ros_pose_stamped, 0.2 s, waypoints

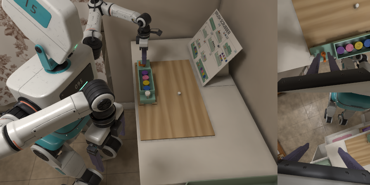R 400 -184 284, 0 0 -100, 0 100 0, 128. L 217 491 94, 0 0 -100, 37 -93 0, 32. Base. Camera 641 -458 926, -30 61 -73, 91 42 -2
right_pose: {position: {x: 0.4000, y: -0.1837, z: 0.2842}, orientation: {x: -0.001, y: -1.000, z: 0.000, w: 0.000}}
right_gripper: {position: 0.1280}
left_pose: {position: {x: 0.2174, y: 0.4914, z: 0.0942}, orientation: {x: -0.982, y: -0.188, z: -0.001, w: 0.001}}
left_gripper: {position: 0.0318}
base: {forward: 0.0000, left: 0.0000, turn_left: 0.000}

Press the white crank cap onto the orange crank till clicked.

right_pose: {position: {x: 0.4002, y: -0.1837, z: 0.2842}, orientation: {x: -0.001, y: -1.000, z: -0.001, w: 0.000}}
left_pose: {position: {x: 0.2454, y: 0.4802, z: 0.0952}, orientation: {x: -0.982, y: -0.188, z: 0.000, w: 0.001}}
base: {forward: -0.0001, left: 0.0000, turn_left: 0.000}
